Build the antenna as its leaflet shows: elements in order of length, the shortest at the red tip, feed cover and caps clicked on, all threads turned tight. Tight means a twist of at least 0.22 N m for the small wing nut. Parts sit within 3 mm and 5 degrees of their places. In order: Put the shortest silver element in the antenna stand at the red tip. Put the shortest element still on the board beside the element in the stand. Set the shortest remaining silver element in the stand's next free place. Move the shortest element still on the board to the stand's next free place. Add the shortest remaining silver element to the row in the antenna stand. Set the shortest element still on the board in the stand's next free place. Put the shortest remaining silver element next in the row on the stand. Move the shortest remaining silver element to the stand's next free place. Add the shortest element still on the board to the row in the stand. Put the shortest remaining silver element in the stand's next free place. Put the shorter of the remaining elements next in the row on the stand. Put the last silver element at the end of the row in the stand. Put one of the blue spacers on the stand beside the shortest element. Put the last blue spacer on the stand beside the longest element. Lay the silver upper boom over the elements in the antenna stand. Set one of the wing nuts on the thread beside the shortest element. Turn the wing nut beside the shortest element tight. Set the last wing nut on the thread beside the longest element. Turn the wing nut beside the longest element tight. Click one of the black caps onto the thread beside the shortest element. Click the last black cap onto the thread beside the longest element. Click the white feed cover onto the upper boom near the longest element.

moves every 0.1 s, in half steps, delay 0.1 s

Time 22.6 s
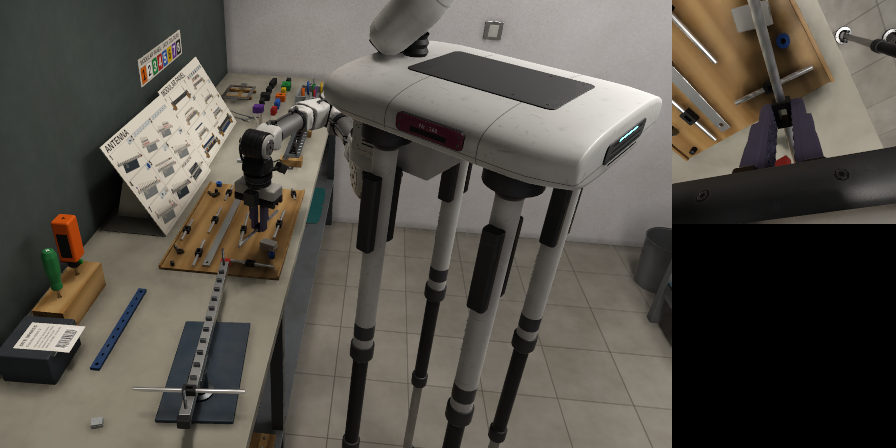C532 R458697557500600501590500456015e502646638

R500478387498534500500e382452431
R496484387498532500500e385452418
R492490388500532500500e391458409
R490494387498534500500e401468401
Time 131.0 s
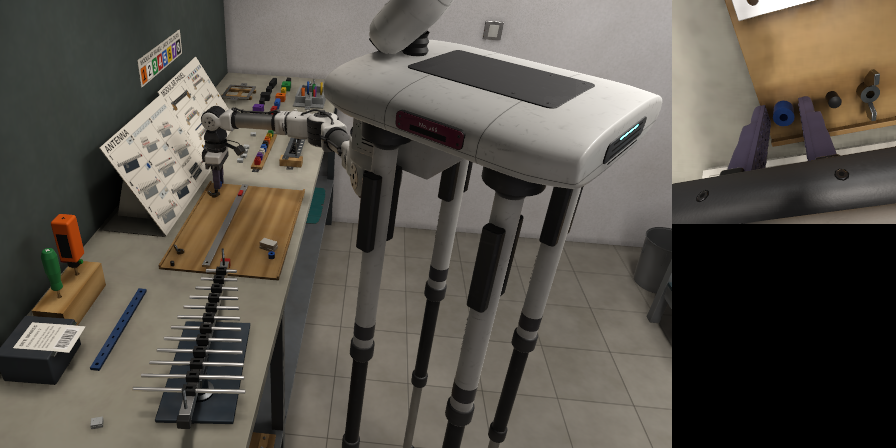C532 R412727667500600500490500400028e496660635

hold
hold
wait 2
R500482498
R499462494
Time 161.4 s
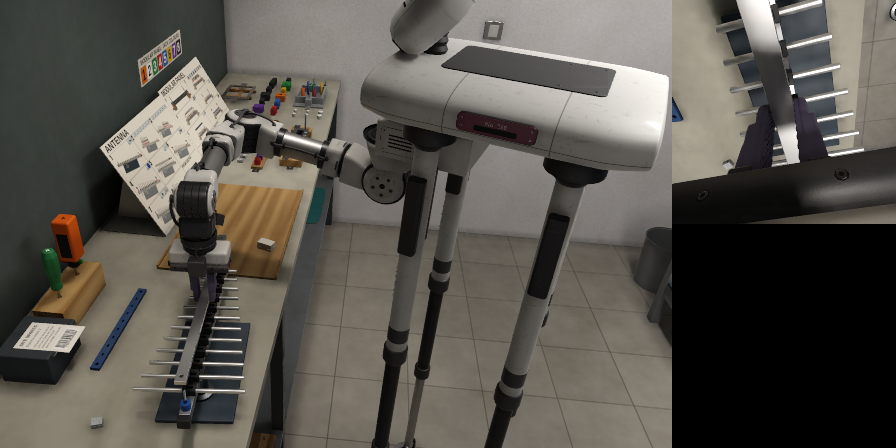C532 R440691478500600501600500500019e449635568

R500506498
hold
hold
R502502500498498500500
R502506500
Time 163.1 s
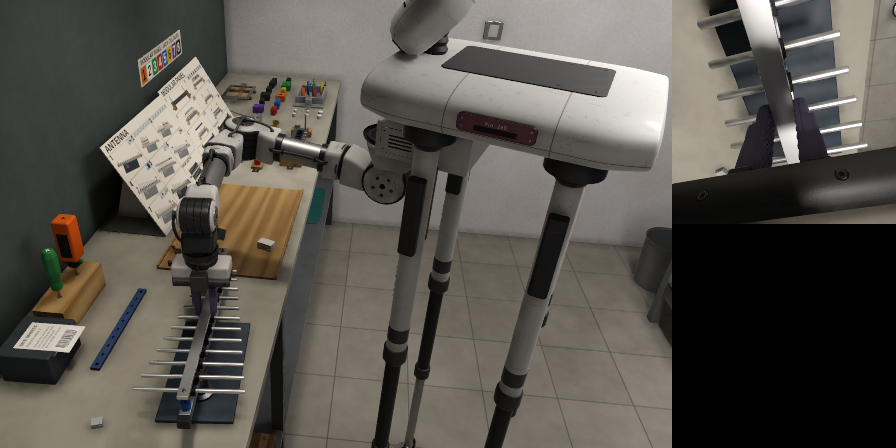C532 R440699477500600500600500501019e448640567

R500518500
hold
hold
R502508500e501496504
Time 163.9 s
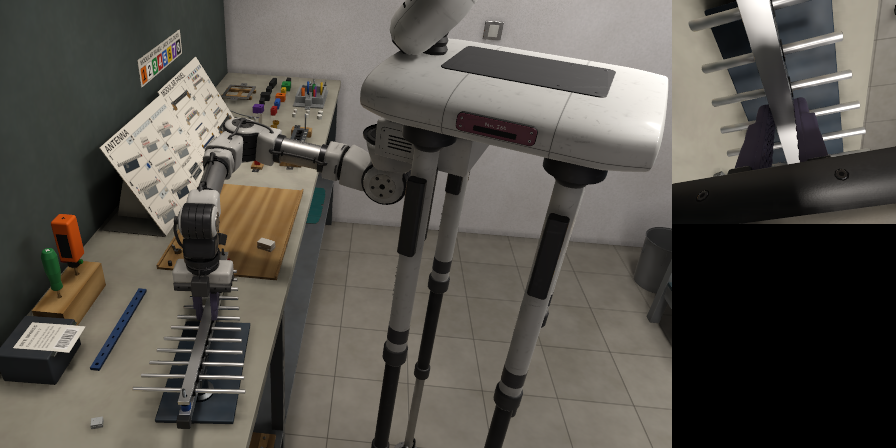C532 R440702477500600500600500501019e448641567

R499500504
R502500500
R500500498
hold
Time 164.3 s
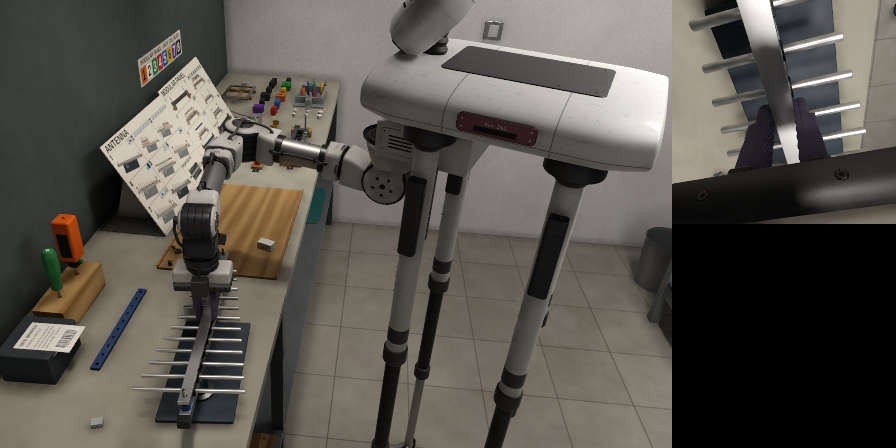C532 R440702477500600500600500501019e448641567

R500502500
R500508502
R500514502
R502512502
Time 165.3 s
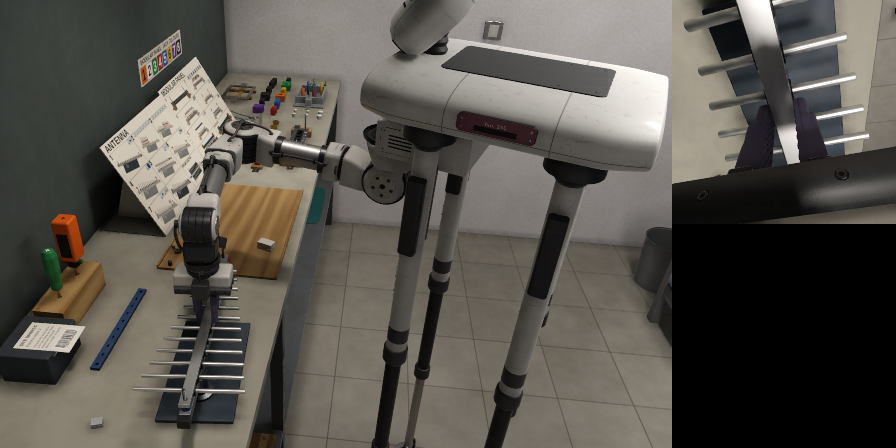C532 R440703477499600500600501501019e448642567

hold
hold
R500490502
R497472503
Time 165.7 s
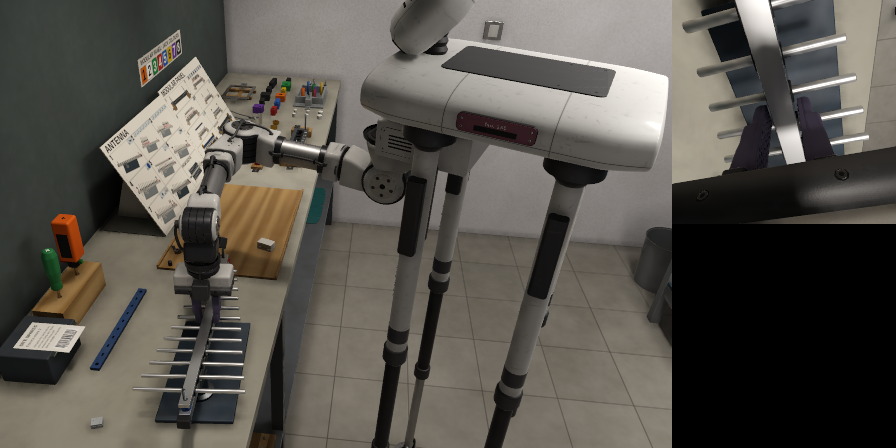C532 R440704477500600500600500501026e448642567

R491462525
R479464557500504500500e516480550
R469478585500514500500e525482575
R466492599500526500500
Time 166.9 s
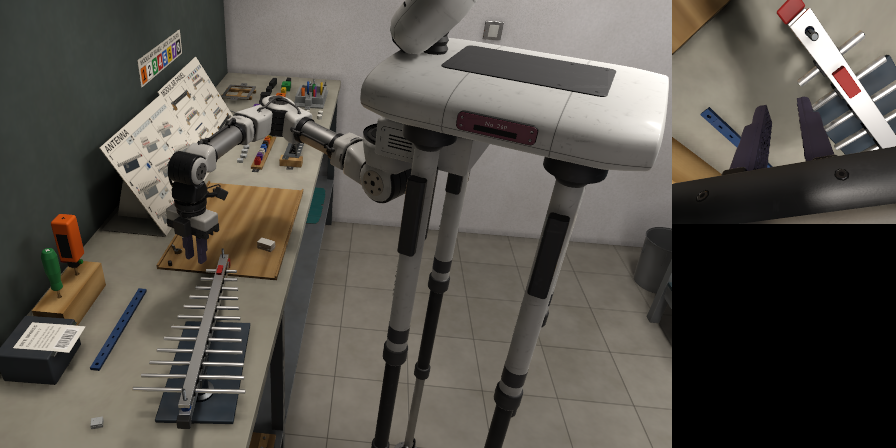C532 R425698525500600500587500451025e467639605

R470504602500540500500e549498549
R472506602500540500500e547500545
R474510601500540500500e543502538
R476510601500540500500
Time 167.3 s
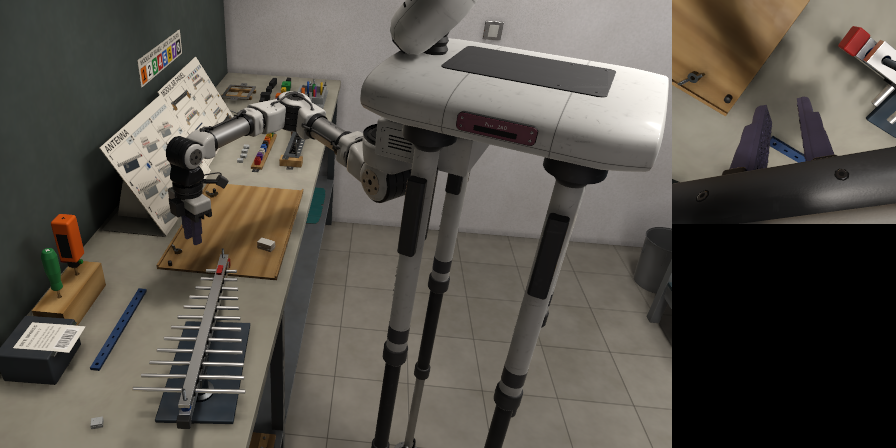C532 R419699546500600499569500428025e477640615

R478510602500540500500
R479510604500540500500
R481512604502540500500e539504527
R484514603502540500500e540500525
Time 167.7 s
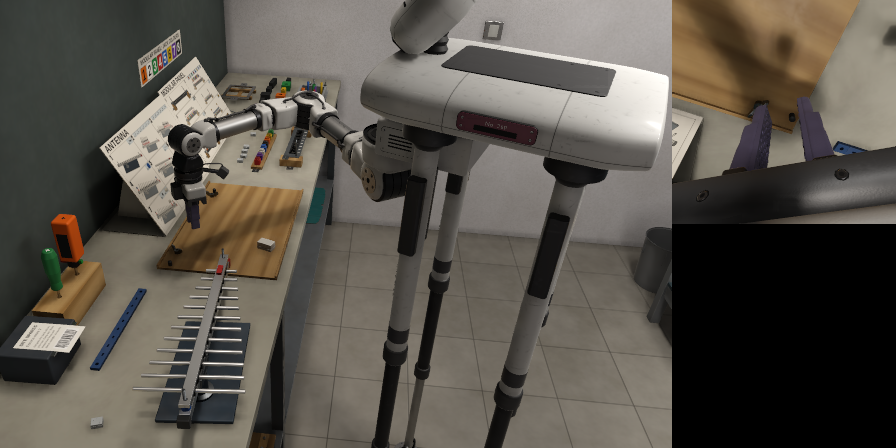C532 R415701567500600499545499411025e486641623

R486514603500540500500e536504522
R490514604500540500500e533506519
R492516605500540500500e529504517
R494518603500540500500
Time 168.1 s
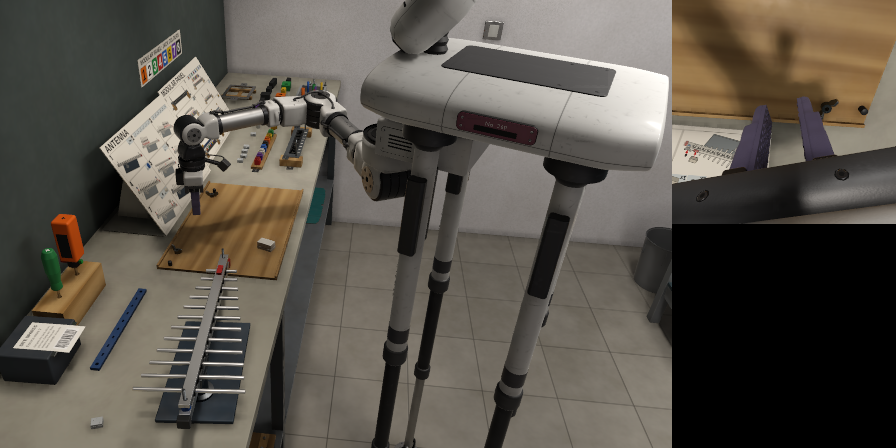C532 R412704589500600499518499402025e494642627

R494518603500540500500
R494518603500540500500
R494516603502540500500e515506507
R495518605502540500500e511502505
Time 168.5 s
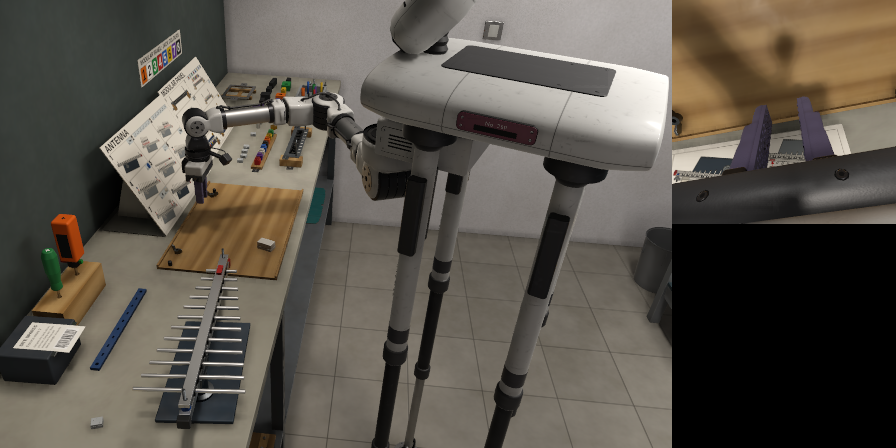C532 R411707611500600499489499401025e499645630

R494516605500540500500
R494518605500540500500
R494520601500534500500
R495530597502524500500e486518497
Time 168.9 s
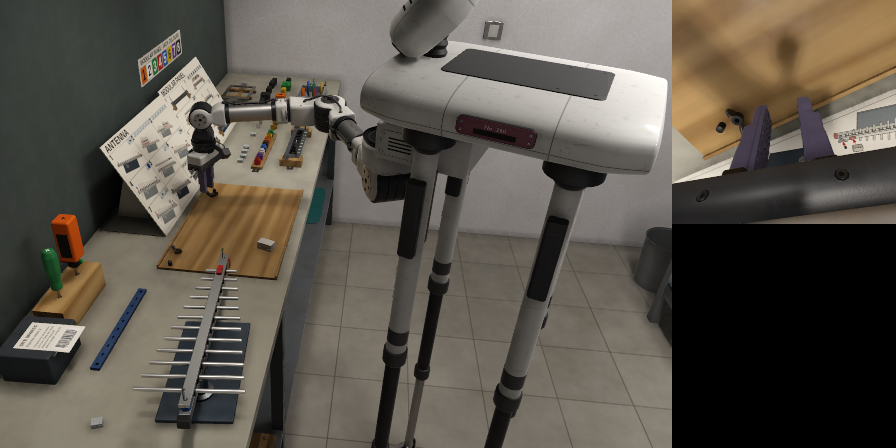C532 R410711633500600499461499408025e501647631

R496536575502512500500e485520495
R497540542e489516495
R499536514
hold
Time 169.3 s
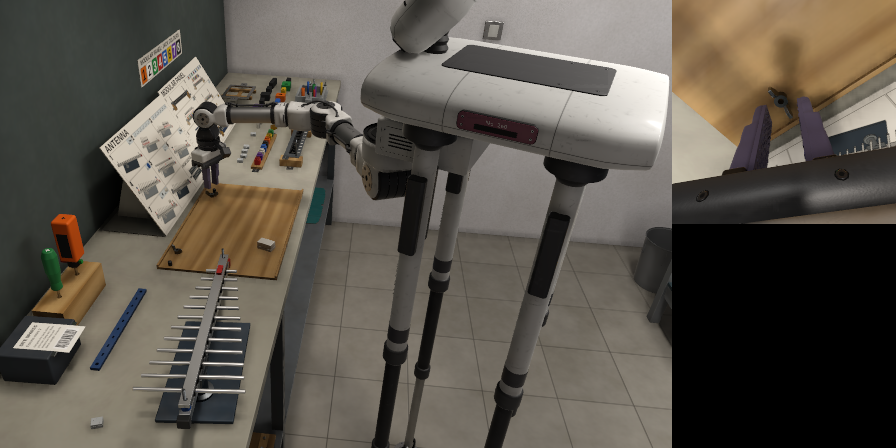C532 R410718648500600499450499413025e498651630

R500502500
hold
hold
R500500500500500500495
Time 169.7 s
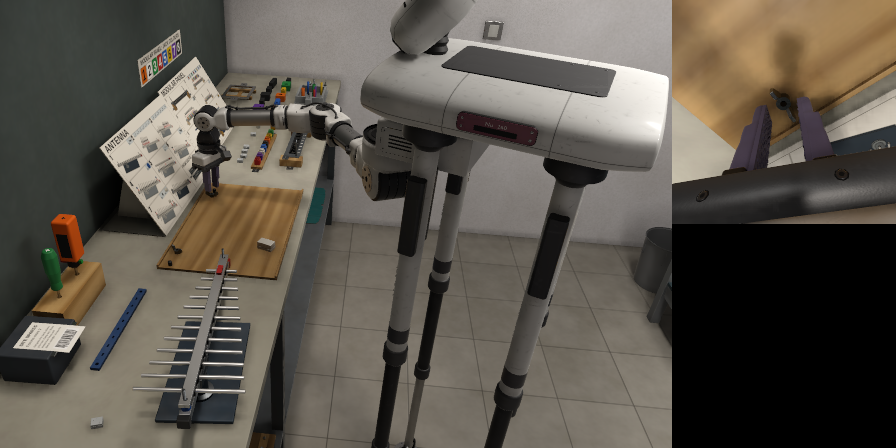C532 R410720649500600500451500413025e498652630

R500500500
hold
hold
R498508500
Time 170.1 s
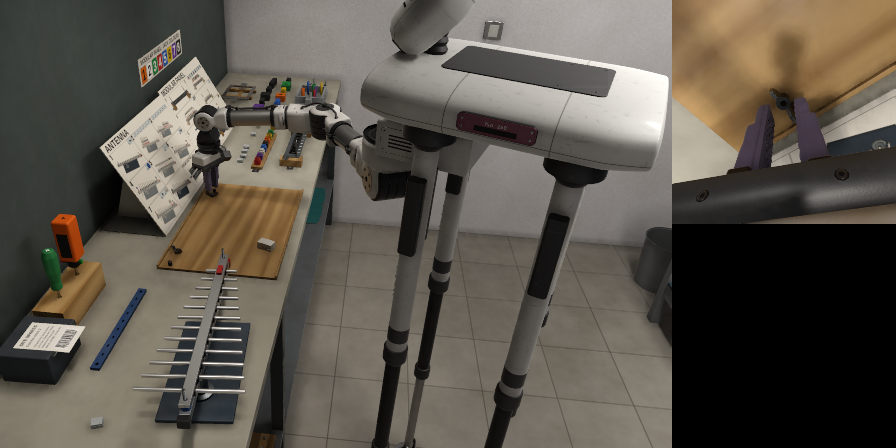C532 R410720649500600500450500413020e498652630

R496522501500502500500
R495532503
R497534503
R500526502
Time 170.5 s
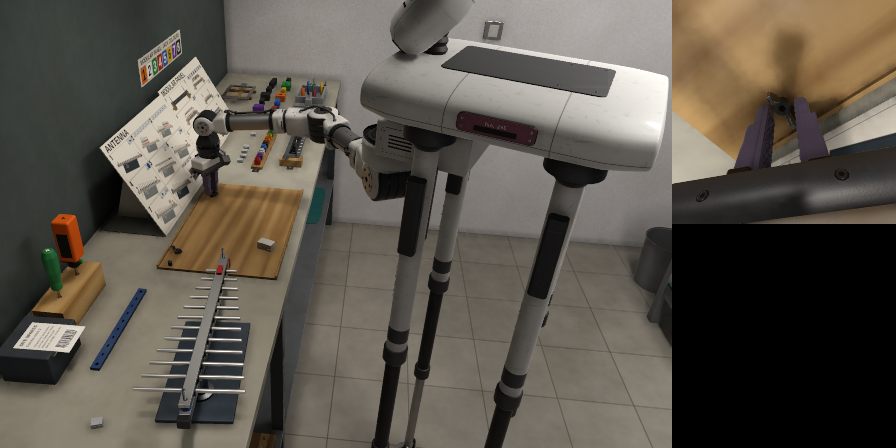C532 R409725649500600500450500414020e497654629

hold
R500502500
hold
R500500500500500500479
hold
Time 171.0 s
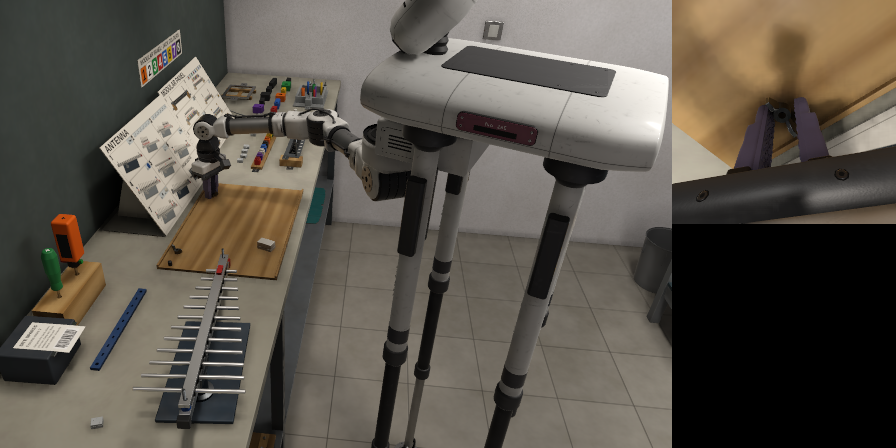C532 R409727649500600500450500414020e496656629

hold
hold
hold
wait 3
R500482500
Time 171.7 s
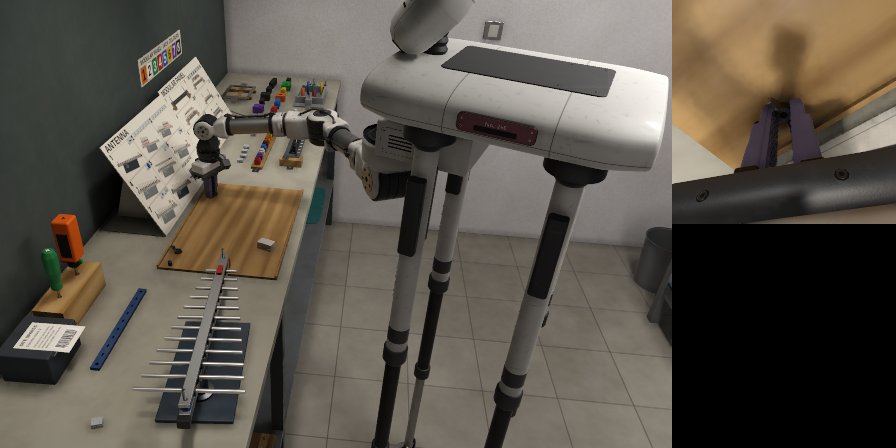C532 R409727649500600500450500414013e496656629

R501460494
R503438476
R506430452e515458507
R512442425500496498500e521456509
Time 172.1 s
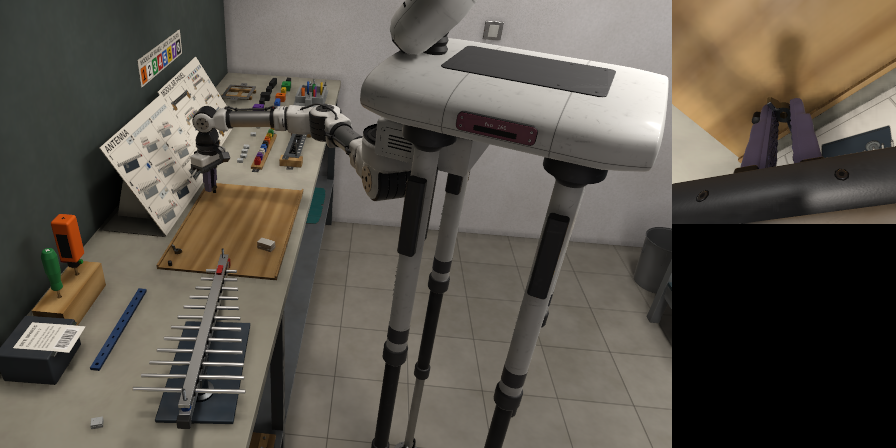C532 R410718646500600500450500414013e498653630

R515462403500490498500e519470508
R518476391498486500500e517482506
R516476389498486500500e510482502
R518480389498486500500e504488501
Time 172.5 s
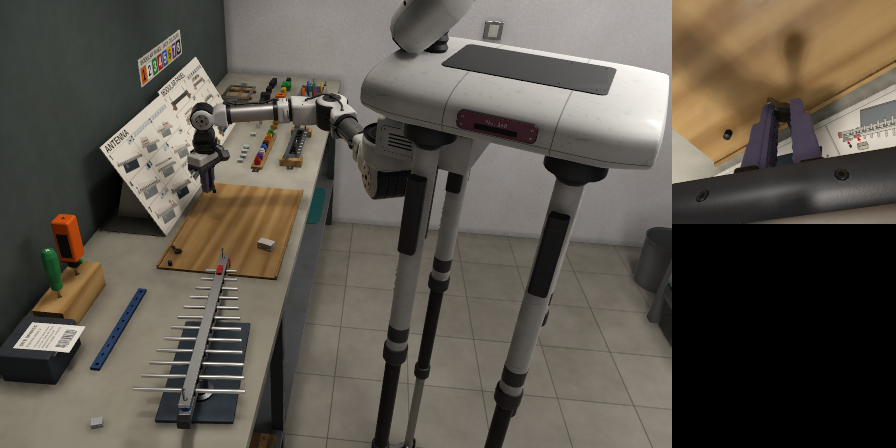C532 R412710626500600500456500410013e502646631

R516476389498486500500e495482497
R518480389498484500500
R518480389500484500500
R516478391500484500500
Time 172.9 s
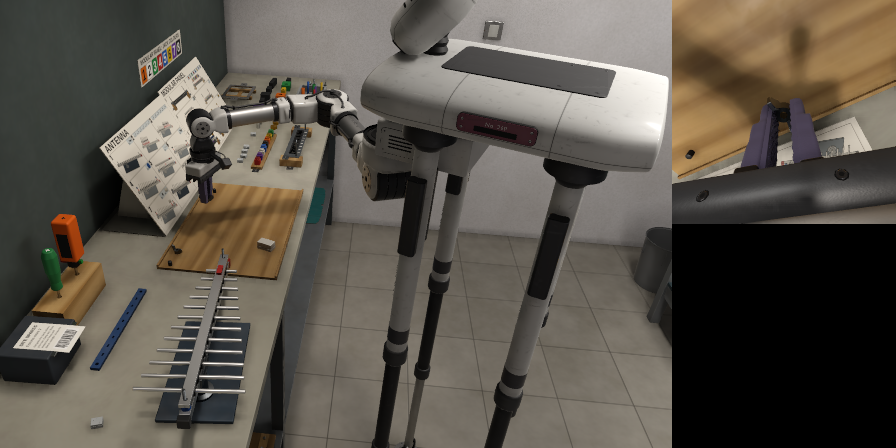C532 R415706603500600500466500406013e502643631

R516478391498486498500e472484486
R518478391498486498500e469480483
R518478389500484500500e462480477
R518478389500484500500e458486475
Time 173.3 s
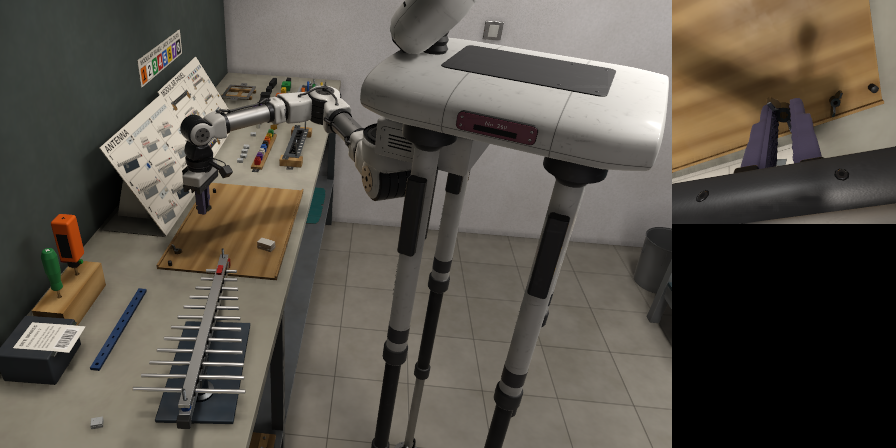C532 R419701580500600500476500403013e496639628

R518478391498486500500e453488469
R516478391498486500500e452488467
R516478391498484500500e447486460
R518478391500484500500
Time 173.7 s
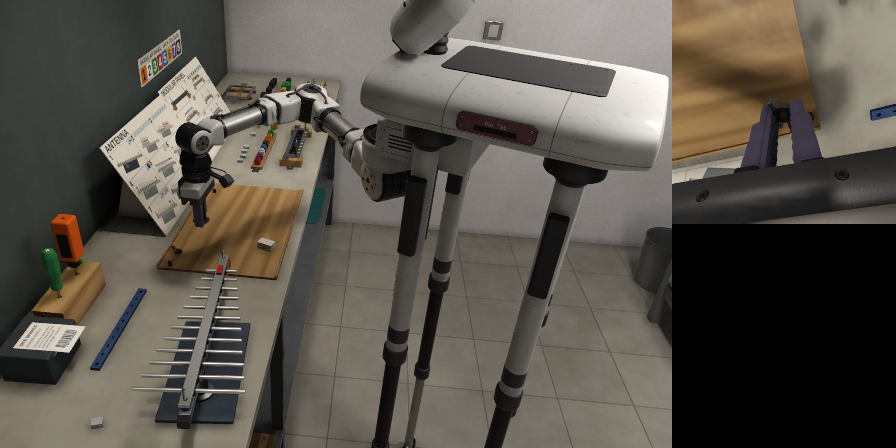C532 R421696557500600500487500401013e487636622

R518480391500486500500
R518480389500486500500
R518480389498484500500e442482436
R518480389498484500500
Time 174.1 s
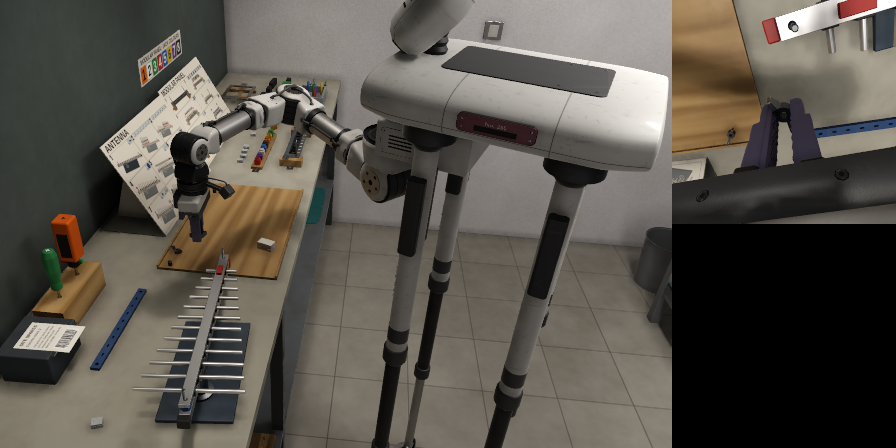C532 R425692534500600500498500400013e474634612

R516482391500486500500
R518484391500486500500
R516486389498484500500e450490418
R518488389498484500500
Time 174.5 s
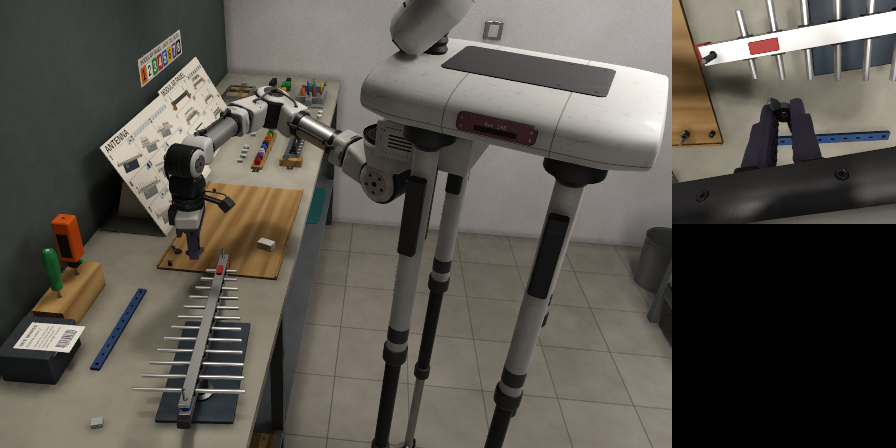C532 R428688511500600500508500400013e463631597

R518490389500484500500
R518492389500486500500
R516492389500486500500e468494403
R516494389498486502500e475494400
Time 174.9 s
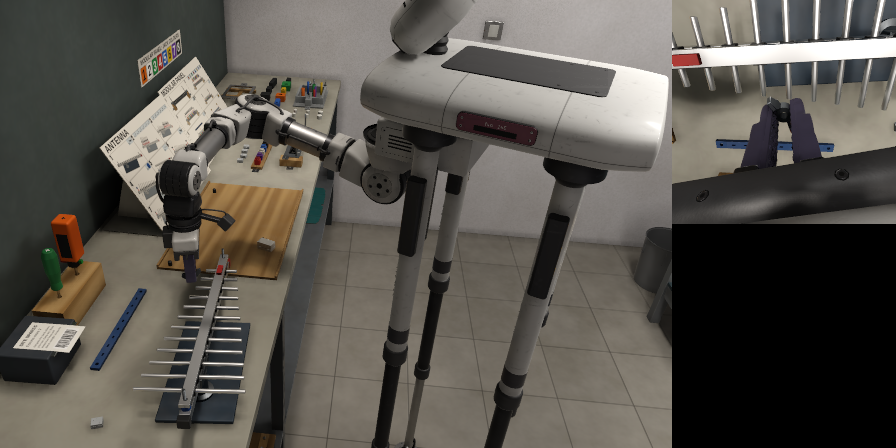C532 R431686488501600500519500402013e453630578

R518496389498484502500e480498402
R518498389500484500500e485504399
R518498389500484500500e490504394
R518500387500486500500e497508391
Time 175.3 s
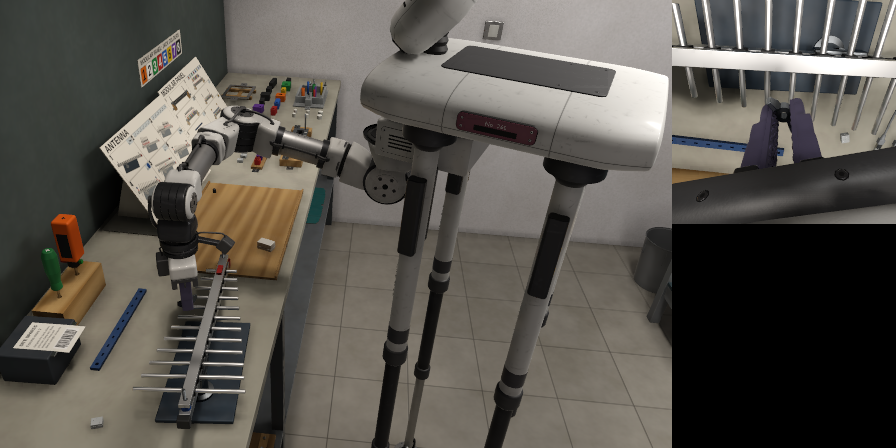C532 R434685465501600500530500405013e448629556

R516500389498486502500e505506395
R516500389498486502500e511508392
R516500391500488502500e519508392
R517500395500492500500e525508393
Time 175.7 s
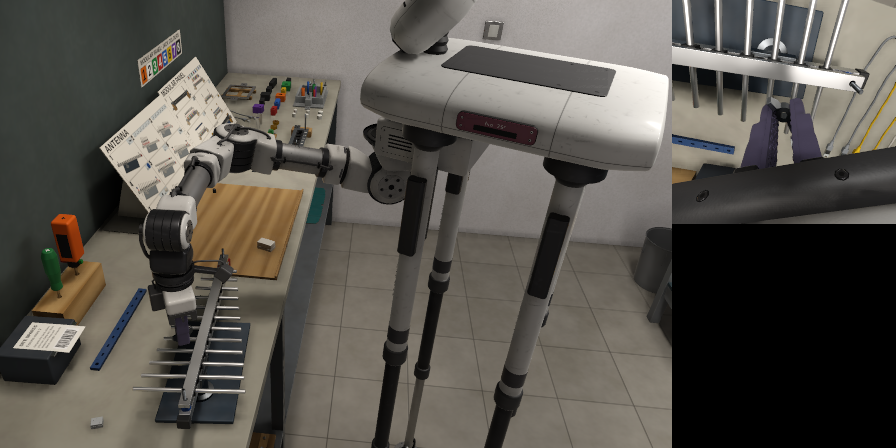C532 R437685441500600500540500408013e449631533

R515502405e529510404
R511512433498498500500e522510435
R506522462e512514466
R501516486
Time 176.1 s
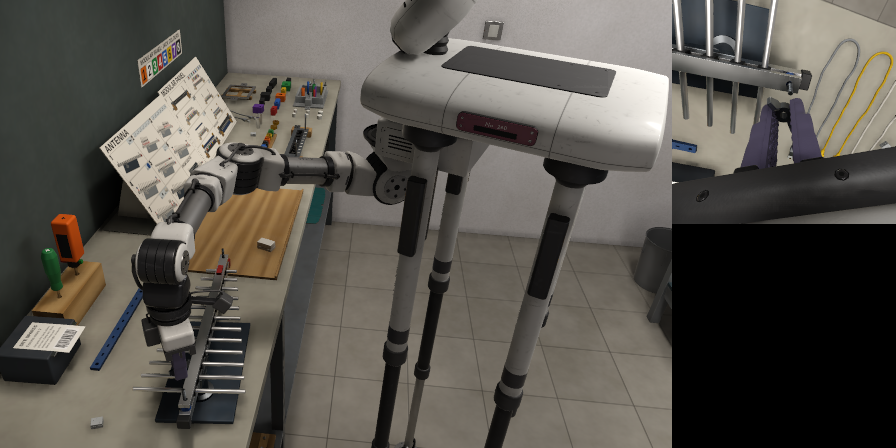C532 R440687424501600500543500410013e454633514

hold
hold
hold
R502512502500500502500
R503522503
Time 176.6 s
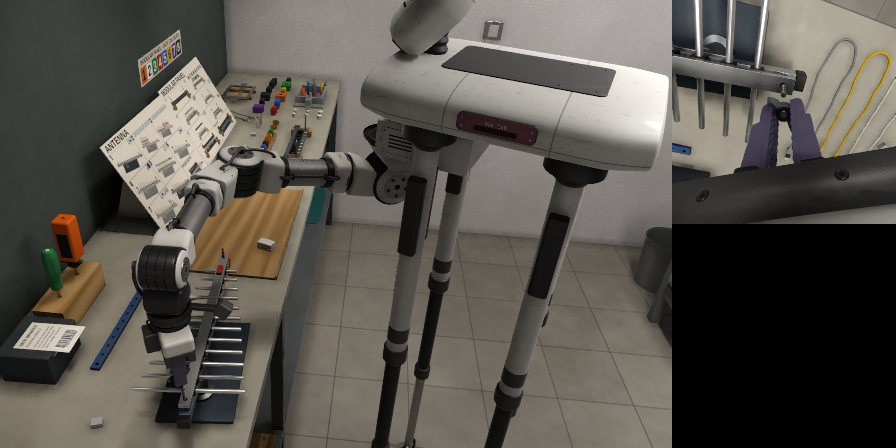C532 R440688423501600500542499409013e454634512

R503528503
R502524500
R500522498
R500518500502500500500
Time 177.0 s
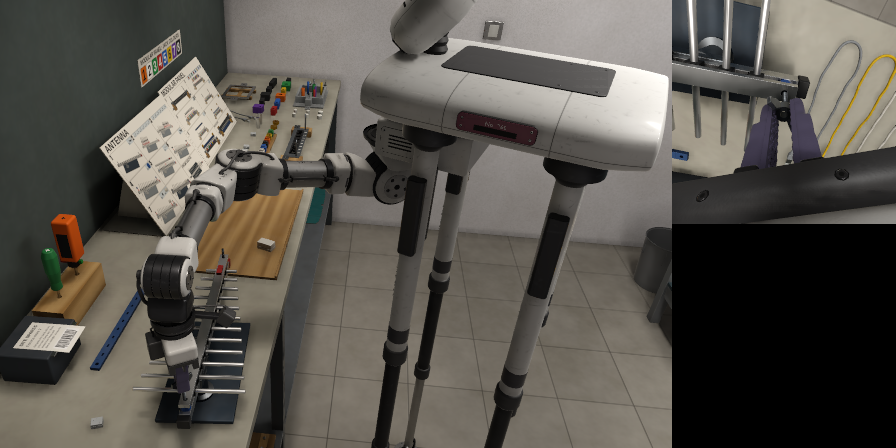C532 R440693423500600500543500409013e453636513

R500512500
hold
hold
hold
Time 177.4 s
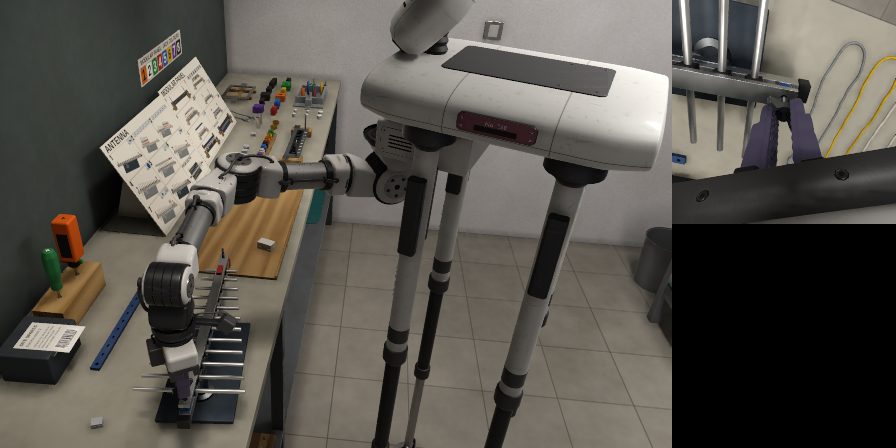C532 R440696423500600500543501409013e453638512

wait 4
R500508502
R500516502
R500522502
R498522500500506500500
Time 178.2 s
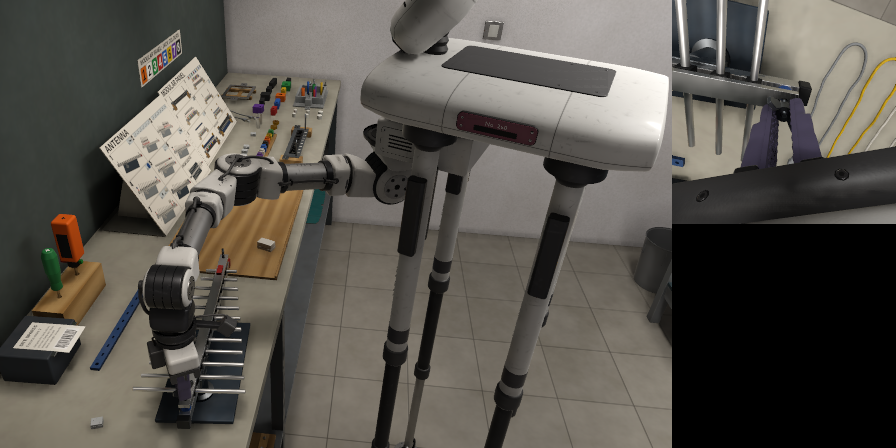C532 R441698423500600500543500410013e453639513

R498514500500540500500e500500498
R500506502500576500500e502488502
R500504502500596500500
R500504502500598500500
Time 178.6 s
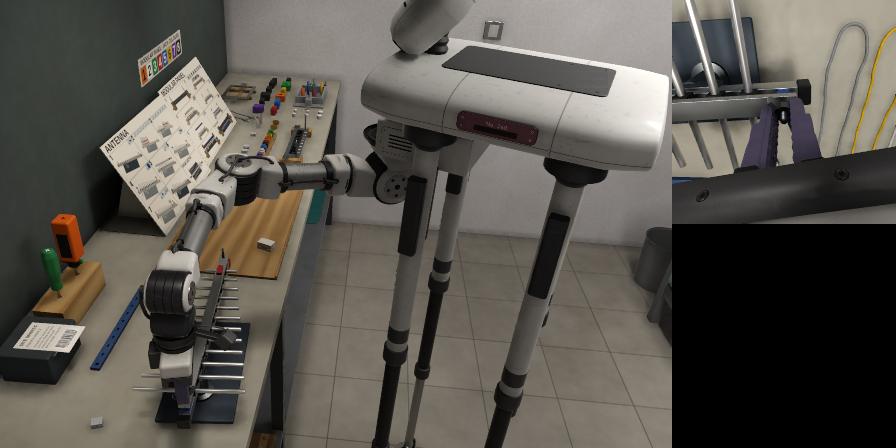C532 R441700423500600500509500400013e453639513

R500504502500600500500e500494500
R498504502500600500500
R498504502500600500500e502490500
R498504502500600500500
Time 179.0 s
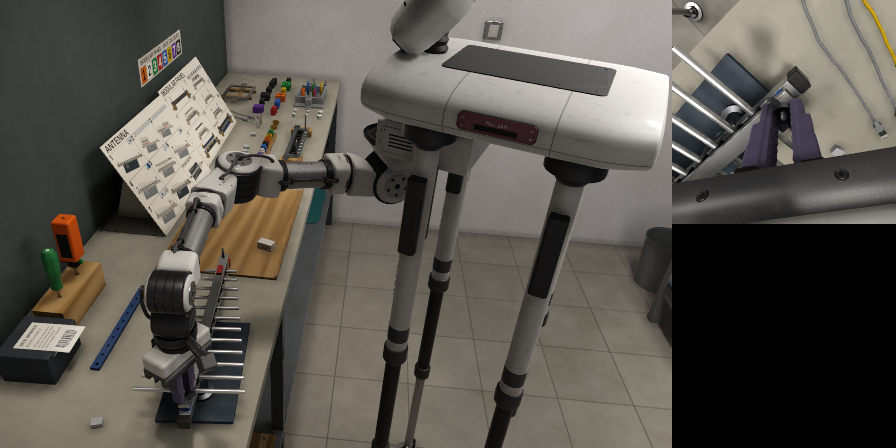C532 R441700423499600500442500418013e453637513

R498504500500602500500e502492498
R498504500500594500500
R498504500498560500500
R498504502498526500500
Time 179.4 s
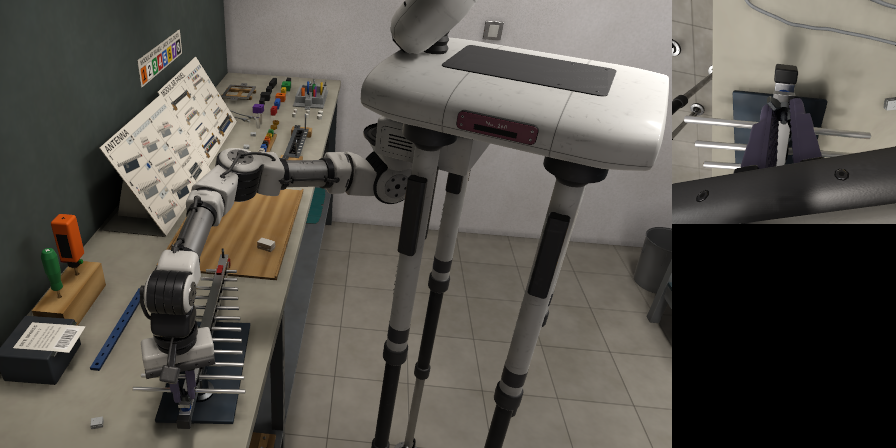C532 R441700423499600501404499472013e454636512

R498504502500506500500
hold
hold
R498504500500500500531
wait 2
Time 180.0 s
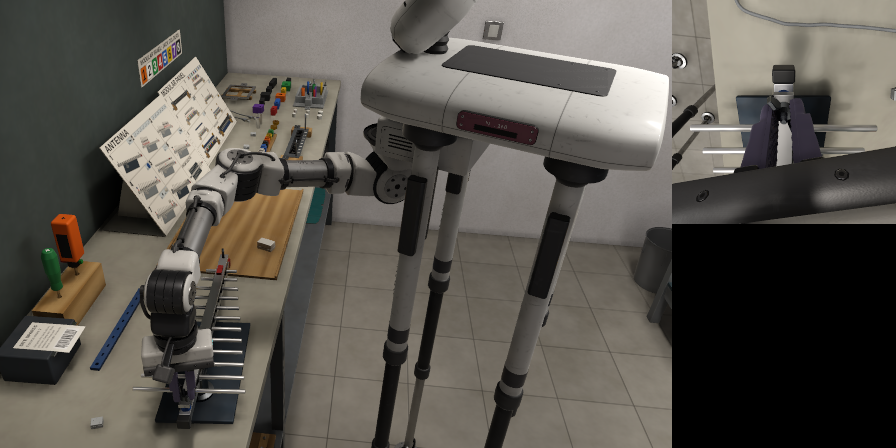C532 R441700423500600500403500477013e454636512

hold
R500500500
hold
R502496500
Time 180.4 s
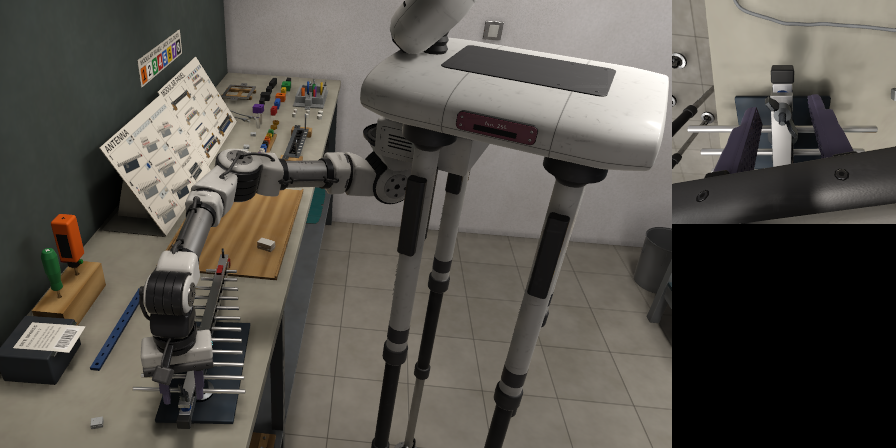C532 R440701424499600500403500477044e453636513

R510488502
R516482510500498500500e500478510
R513486525500490500500e493482525
R504494540500482500500e487488542
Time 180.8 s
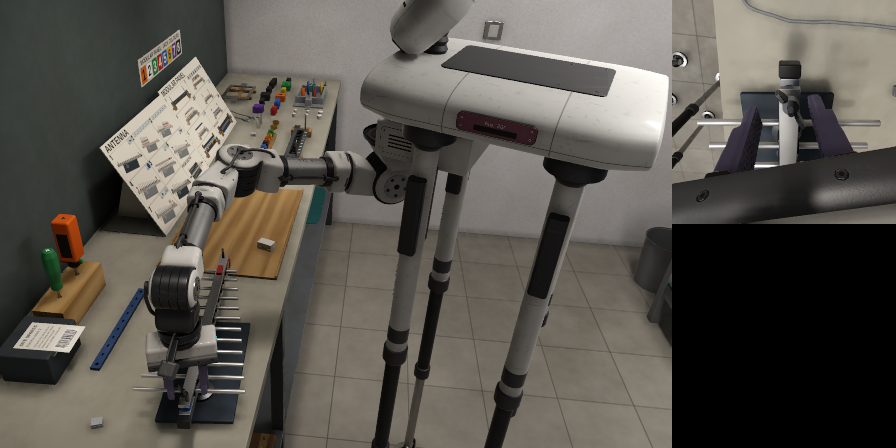C532 R443698425499600500403499475044e453634514

R508500541500478500500
R518500531500478500500
R530500513502478498500
R535500497502476498500
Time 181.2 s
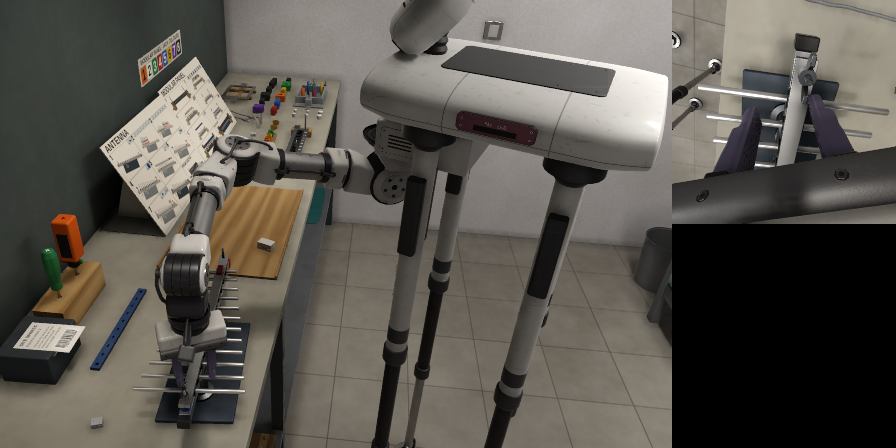C532 R445698432499600500408499461045e451632521

R533500479500476500500
R526500467500476500500
R512500462500476500500
R500500461500476498500
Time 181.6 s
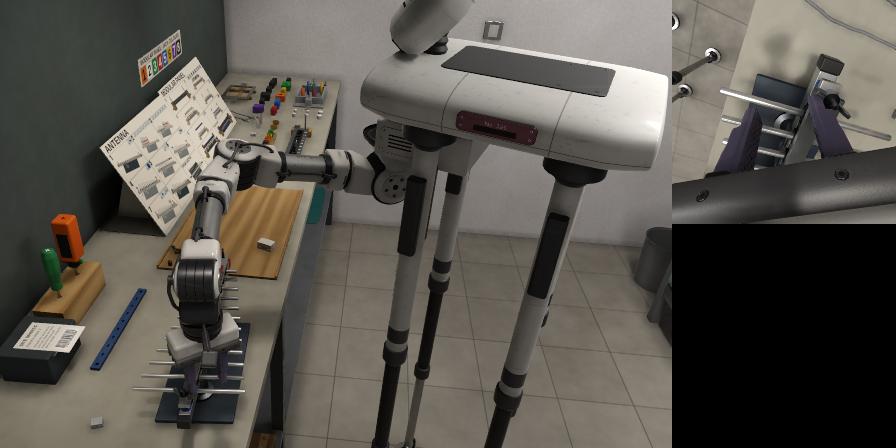C532 R451698428499600501416500446044e452633518

R479500473500478500500
R468500487498476500500e504502491
R458500503498476500500
R453500518500478500500
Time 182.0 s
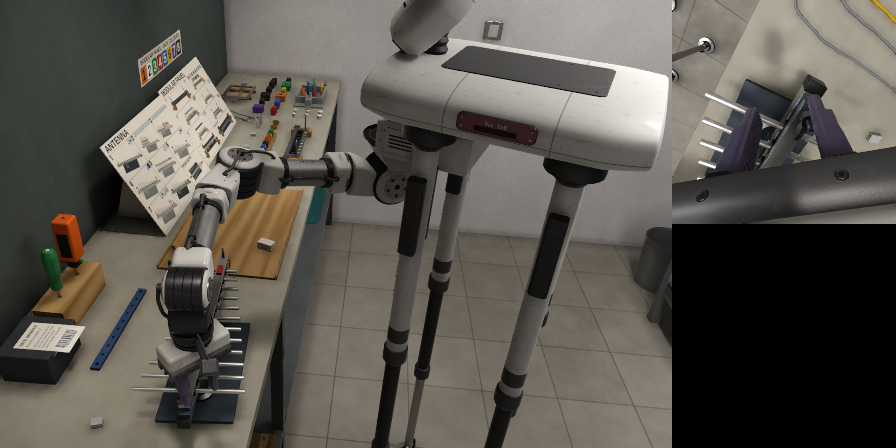C532 R447698423500600500427500432044e454635513

R458502534500478502500
R466502544500478502500
R484500544500478502500
R502500537500476500500
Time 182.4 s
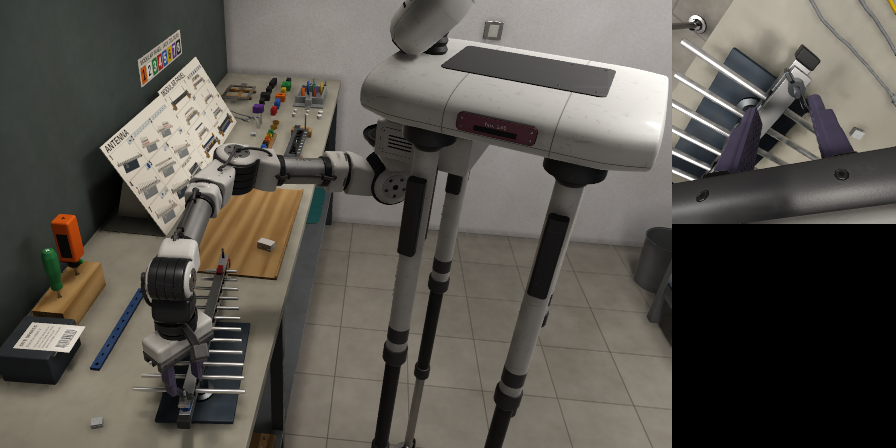C532 R439698430500600500438500421044e451636518

R519500525502476500500e494490525
R532500515502478500500
R539500498500478500500
R538500484500476498500
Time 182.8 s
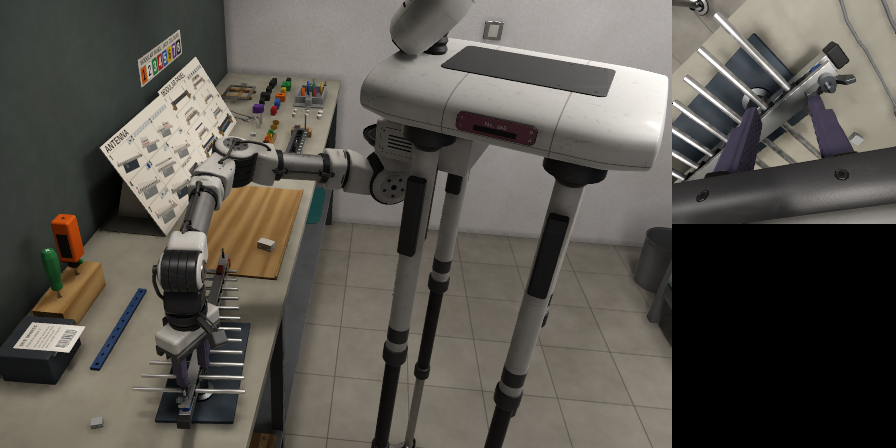C532 R443698434499600500452499412044e450634524

R531500472500476498500
R517500467500476500500
R495500468500478500500
R477500473500478500500
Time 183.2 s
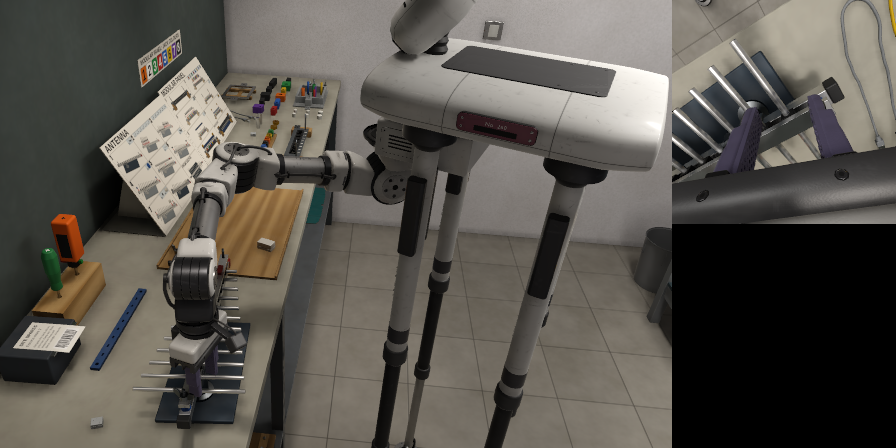C532 R448698429499600500468500405043e451636520

R461500481500476500500
R451500491500476500500e504502491
R447502507500478502500
R449502520500478502500
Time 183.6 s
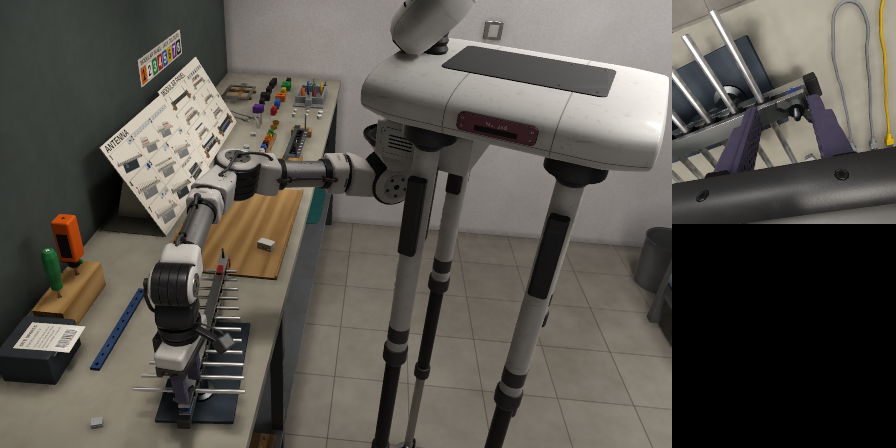C532 R441698426500600500485500401044e452637515

R465500529500478502500
R483500533500478500500
R505500534500478500500
R520500529500476500500
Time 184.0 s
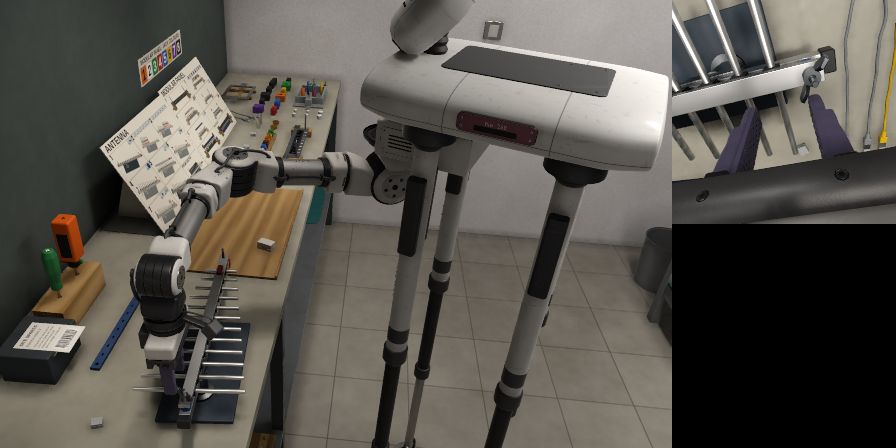C532 R435698432500600500501500400045e451638520

R535500518500476500500e495488521
R542500505502476500500e500490508
R539500490502476500500
R529500478500476500500
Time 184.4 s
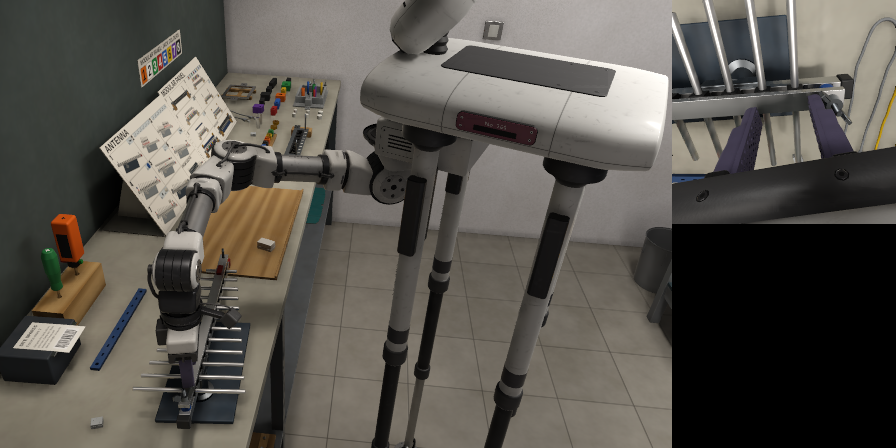C532 R442698434499600500518500402044e449637524

R511500470500478498500
R495500464500478498500
R477500464500476500500
R462500467498476500500
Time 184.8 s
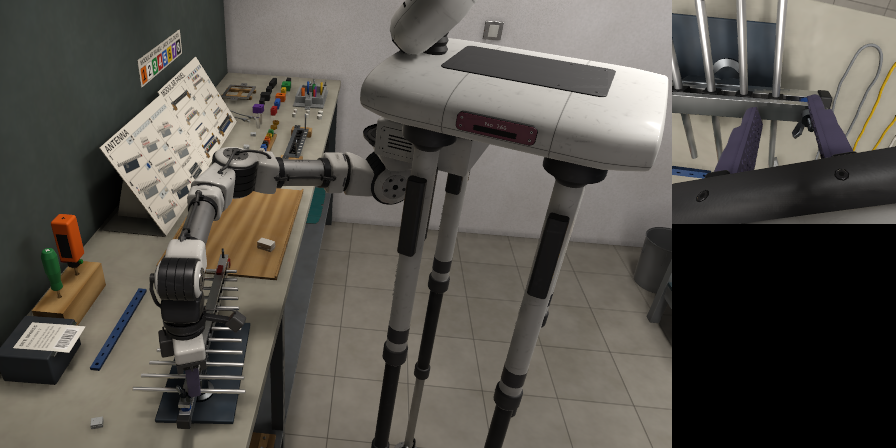C532 R443698428500600501534501406044e451638519

R451500479498478500500
R446502492500478502500e506500483
R458502507500478502500
R471500520500478502500
